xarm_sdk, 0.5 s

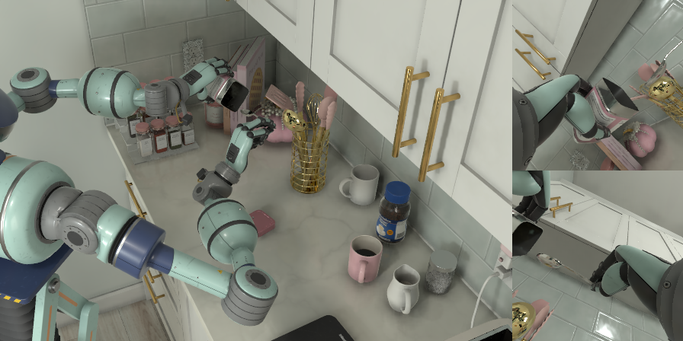R 503 -446 350, 85 -53 2, 0 3 100, 0, tips 15 40 124, 23 51 126, 6 53 125, -10 44 55. L 628 -266 357, 73 -13 -67, -58 39 -71, 68, tips 15 -8 124, 21 -91 125, 4 -91 126, -13 -91 121. Camera -690 -847 1197, 74 27 -61, 34 -94 0
right.set_servo_cartesian([503.1, -446.2, 350.1, 89.1, 1.7, 58.1])
right.set_gripper_position(0)
right.move_thumb(15.4, 39.7, 124.2)
right.move_index(23.4, 51.3, 125.9)
right.move_middle(6.4, 53.3, 125.1)
right.move_ring(-10.1, 43.5, 55.4)
left.set_servo_cartesian([628.2, -265.6, 356.9, -133.3, 12.4, -111.2])
left.set_gripper_position(600)
left.move_thumb(15.4, -8.5, 124.4)
left.move_index(20.8, -91.2, 125.5)
left.move_middle(4.1, -91.4, 125.5)
left.move_ring(-12.6, -91.1, 121.1)

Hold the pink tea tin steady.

right.set_servo_cartesian([503.5, -446.5, 352.6, 89.3, 1.7, 58.2])
right.move_thumb(18.9, 59.7, 116.2)
right.move_index(20.7, 40.3, 120.7)
right.move_middle(5.4, 43.7, 120.1)
right.move_ring(-10.1, 43.6, 55.4)
left.set_servo_cartesian([629.1, -265.7, 359.3, -133.3, 12.4, -111.2])
left.set_gripper_position(469)
left.move_thumb(16.6, -40.9, 118.7)
left.move_index(20.0, -73.7, 125.4)
left.move_middle(3.9, -82.1, 124.6)
left.move_ring(-12.3, -87.5, 121.3)
